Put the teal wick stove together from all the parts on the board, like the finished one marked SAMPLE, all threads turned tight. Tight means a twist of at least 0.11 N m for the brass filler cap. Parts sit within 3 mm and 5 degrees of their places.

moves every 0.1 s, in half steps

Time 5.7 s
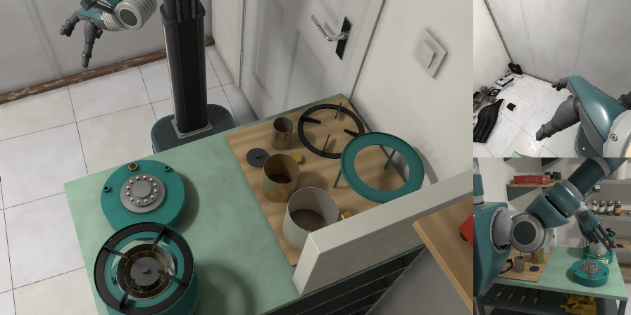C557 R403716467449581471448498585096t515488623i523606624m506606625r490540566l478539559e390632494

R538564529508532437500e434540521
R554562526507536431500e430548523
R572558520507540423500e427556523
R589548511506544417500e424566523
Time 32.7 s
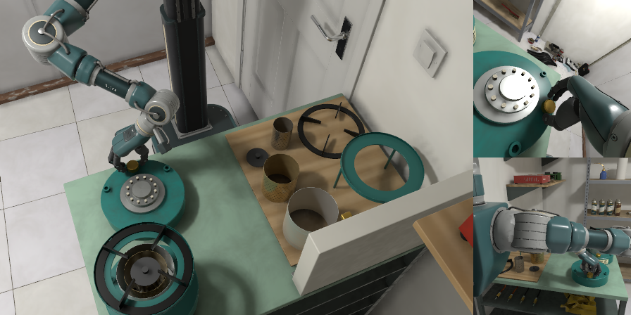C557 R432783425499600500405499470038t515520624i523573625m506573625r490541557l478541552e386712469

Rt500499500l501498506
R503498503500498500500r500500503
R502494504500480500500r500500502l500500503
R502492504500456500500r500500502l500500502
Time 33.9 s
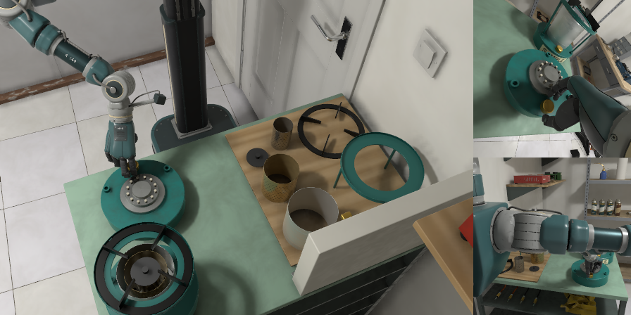C557 R431782425498600500512500401041t515519624i523574625m506575625r490540566l478539559e363700488

R500498503500416497500
R499498502500432497500
R499498502500442497500
R502498501501444498500
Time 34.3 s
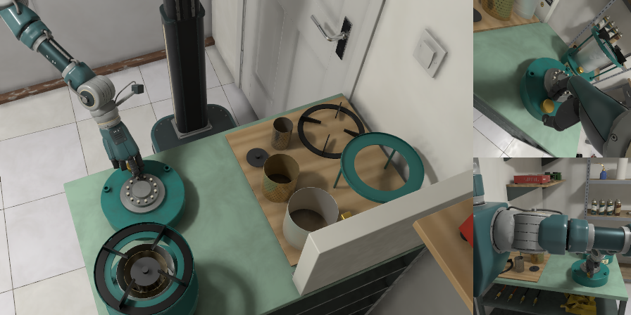C557 R431782425499600500560501420040t515519624i523574625m506574625r490540566l478539559e360698492

R500500500501446498500
R502500501500446500500
R500498503500446500500
R503498503500444500500
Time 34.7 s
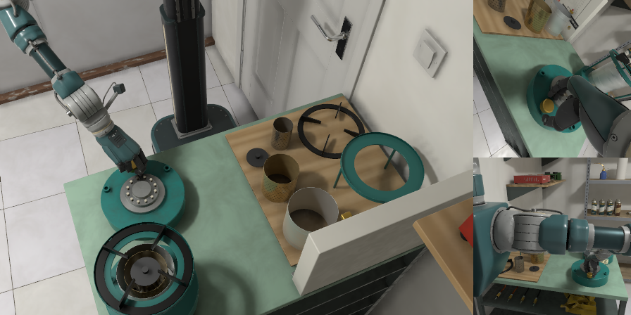C557 R431782425499600500585501447041t515519624i523574625m506574625r490540566l478539559e361698491

R503498503501436498500
R503498505501424498500
R505498504501412498500
R503498503500402500500
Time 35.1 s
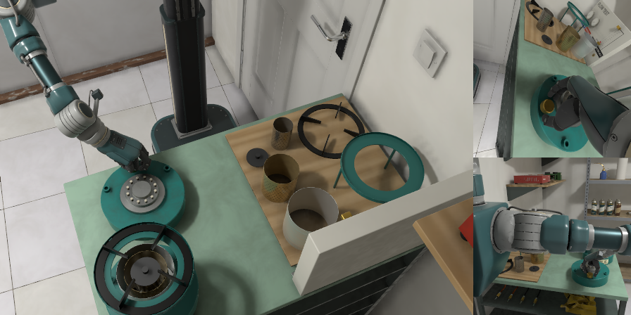C557 R431782425499600500600501495041t515519624i523574625m506574625r490540566l478539559e366701485

R502498501500394500500e562522434
R502498501500392500500
R502498501502392501500
R500498503502392501500
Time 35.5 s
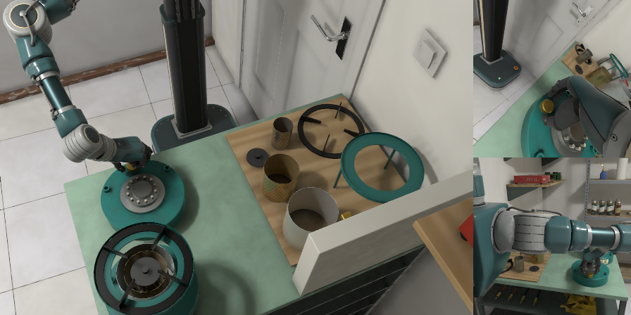C557 R432782424500600499577500564041t515519624i523574625m506574625r490540566l478539559e379706472

R500498503502390501500e579508448
R500498503500390503500e576496451
R500498503500390503500
R499500502500392503500
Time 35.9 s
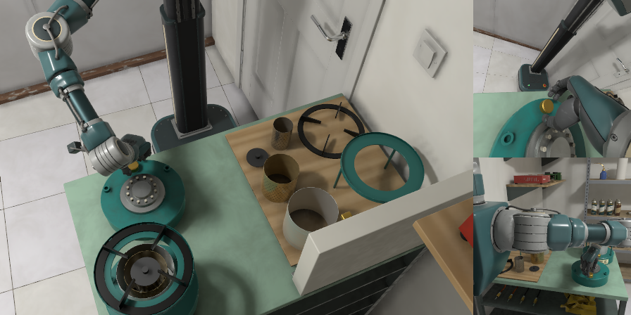C557 R432782425501600500512500599041t515519624i523574625m506574625r490540566l478539559e393706463

R499500502500398503500e542492477
R500500503499416504500
R502498501497440503500
R500498503499468502500
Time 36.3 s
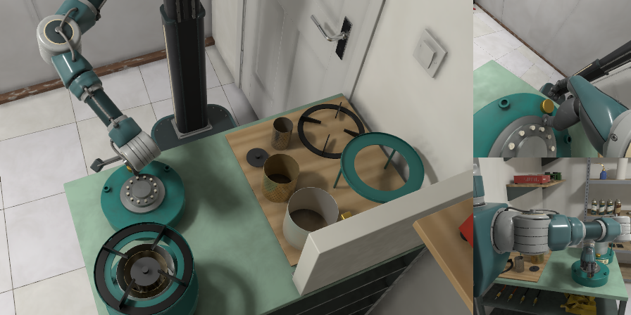C557 R432782425500600500458500591041t515519624i523574625m506574625r490540566l478539559e398704460

R499498502
hold
hold
R502502504t500501500i500499500
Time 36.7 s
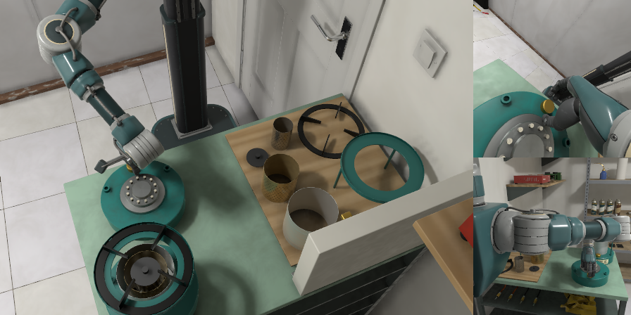C557 R432782424500600500450500587041t515519624i523574625m506574625r490540566l478539559e398704460

R502506504t500503500m500499500
R502506504t501508499i500496500m500497500r500500499l501500499
R502504504t500504500i500496500m500496500r500500501l501500500
R500504503t500504500i500495500m500496500r500500501
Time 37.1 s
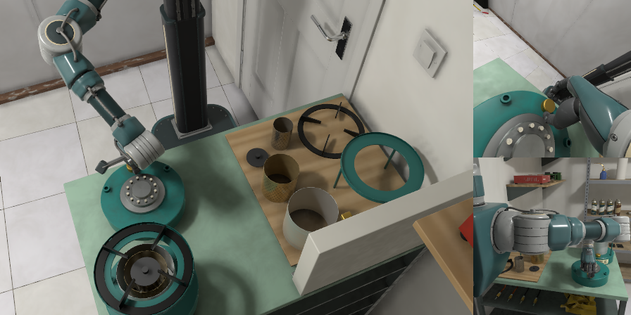C557 R432783425500600499450500587031t515524624i523570625m506571625r490540566l479539559e399705460

R500502503t500502500i500495500m501496500l500500501
Rt500503500i500495500m501496500
Rt500503500i500501500m500496500
Rt500504499i500498499m500499499r500500499
Rt501510497i499495498m499496498r500500497l500500498
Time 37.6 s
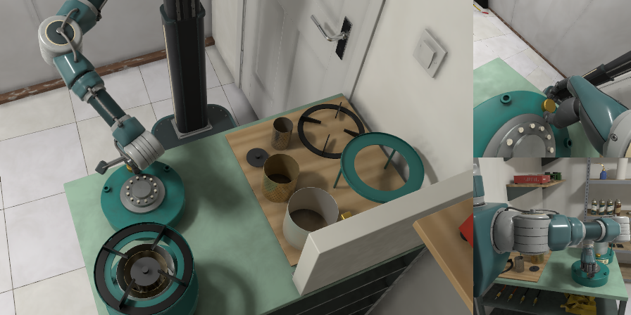C557 R432783425500600499450500587027t515526624i524568625m506569625r490540566l479539560e399705460

Rt501514496i499492498m500495497
R500498503500504500500m500494498r500500497l501500497
R502496504500520500500r500500497
R502498504500544500500r500500497l501501498
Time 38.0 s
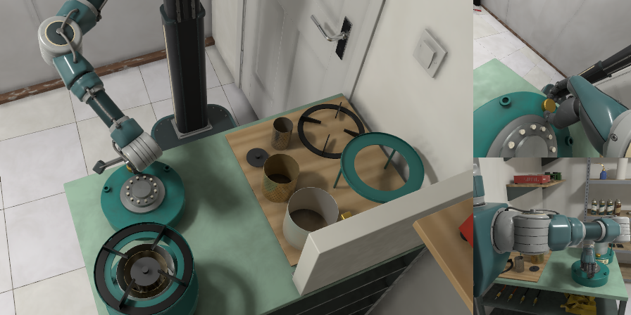C557 R432783425499600500458500591026t515527624i524567625m506568624r490540562l479539556e399705460

R500498503500572500500t501513497r500500497l500500498e488506508
R500498503500594500500i499492498m500494498r500500497l500500498
R502498504498604499500t501514496l500500498
R502498504498606499500t502515496m500493498r500501497l500501498
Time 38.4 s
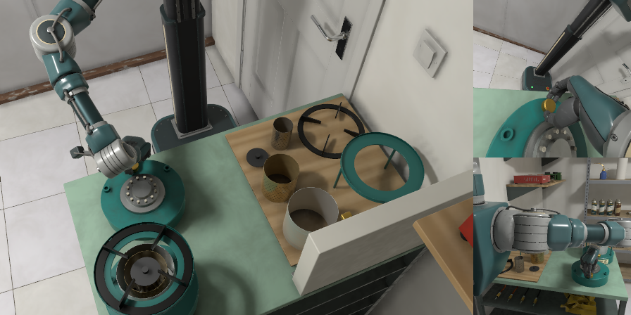C557 R432783425500600500522500598025t515527624i524567625m507568624r490540559l479540554e393707463

R501498506497606500500i498492498l500501498e438496535
R502498504499608502500
R502498504500608500500
R502498504498608499500i499492498m499493498r500501499l500501499
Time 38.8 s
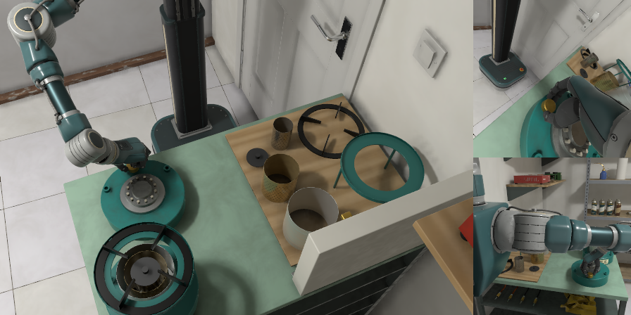C557 R431784425499600500583500556025t515527624i523567625m507567625r490541557l478541552e380706472

R502498504498606499500e431476559
R502498504497606500500
R502498504497598500500r499502499
R502500504497590500500
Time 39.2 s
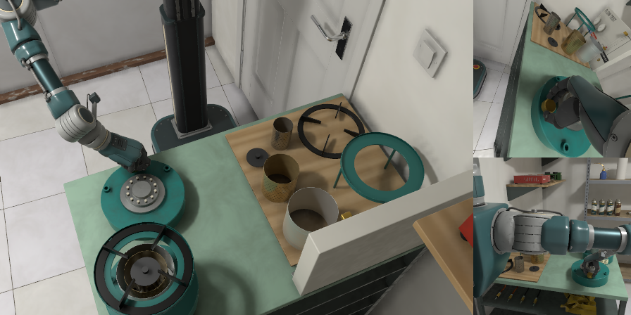C557 R431783425499600500599501488025t515527624i524566625m506567625r490542556l478542551e367701484

R502500504500580500500
R500498503500568500500
R500498503500558500500
R502500504499554502500
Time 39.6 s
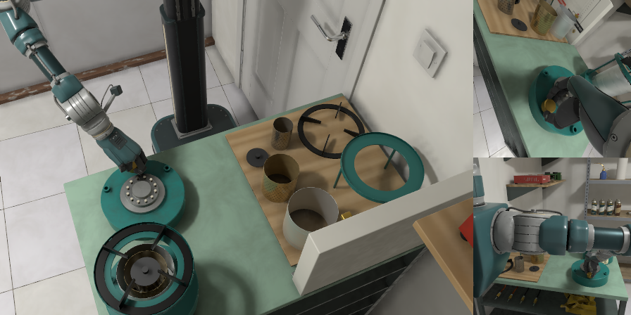C557 R431784425499600500584501445025t515527624i524566625m506567625r490543556l478542551e362699490

R502500504499554502500
R502498504500554500500
R503498503500554500500
R502500501499556502500
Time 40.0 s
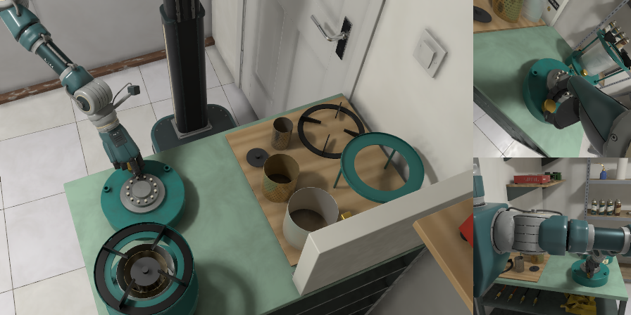C557 R432784425500600501558501418025t515527624i524566625m506567625r490543556l478542551e361698492

R502500504499562502500
R502498501497574500500
R502498501497584500500
R502498501499594502500
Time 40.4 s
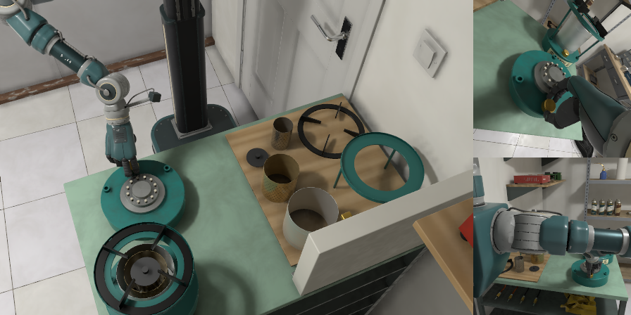C557 R432784425500600500509500400025t515527624i524567625m506567625r490543556l478542551e363701489

R502498501500602500500
R502498501500608500500e558530439
R502498501499610502500
R502498501500608503500
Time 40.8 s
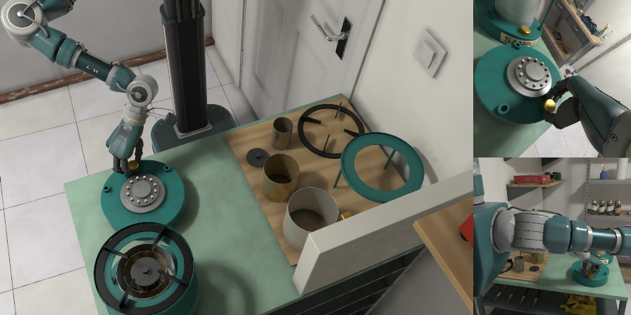C557 R432784425500600499439500421025t515527624i524566625m506567625r490543556l478542551e373707478

R502498501500604503500
R502498501502588501500e554524462
R500498503502566501500t502512497i499494498m500495498
R500498503500536500500t501504499i500498499m500498499
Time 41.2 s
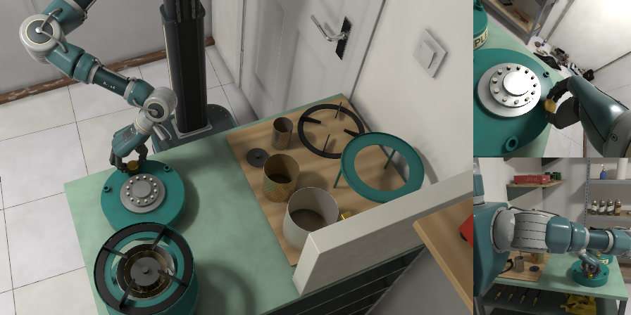C557 R432784425500600500407500464025t515527624i524567625m506567625r490543556l478542551e384713470

R502498504500514500500t500499500i500501500m500501500
Rt500499500i500501500m500501500
Rt500498500i500502500m500502500
Rt500498500i500502500m500502500
Rt500495500i500506500m500505500r500499501l500499501
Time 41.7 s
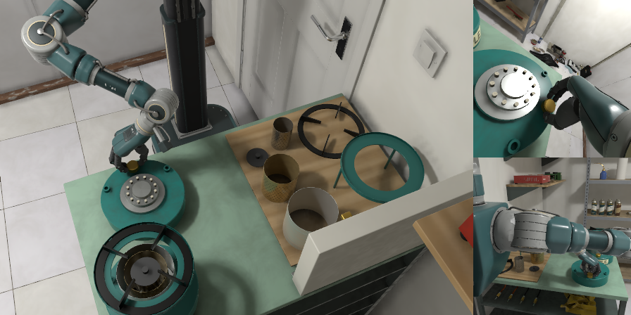C557 R432784425500600499406500467031t515524624i524569625m506570625r490543556l478542551e386713469

Rr500499502l500500503
Rt500496500r500498506l501498505
Rr500499504l501499503
R502498501500496500500l501498504
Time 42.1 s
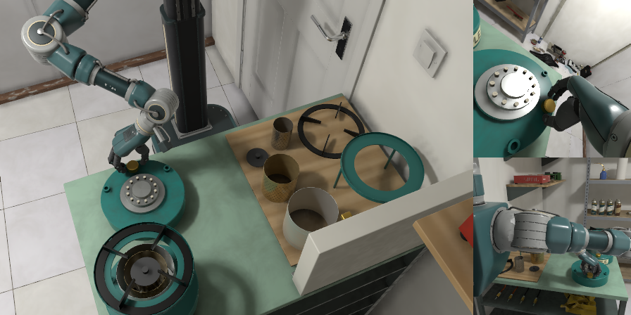C557 R432784425500600500406500467040t514519624i524574625m506574625r490541561l478540555e386713469

R502494501500480500500r500498503
R500490503500456500500r500498503l501499503
R499490504500428500500m501501500r500499503l500500502
R499492504500406500500
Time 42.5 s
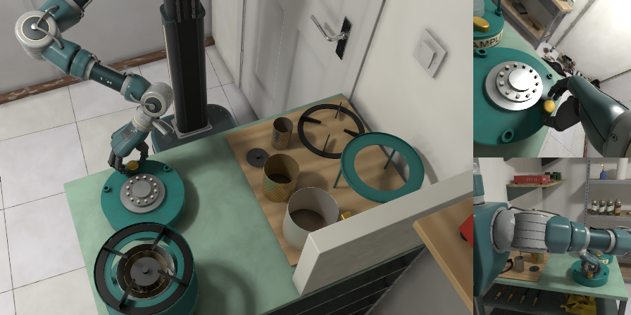C557 R432782425500600500419500441040t514519624i524575625m506574625r490539564l479539559e380711472

R499496504500396500500r500501501e431458552
R500498503500392500500r500501501
R503500503501392498500r500501501
R502500504501394498500
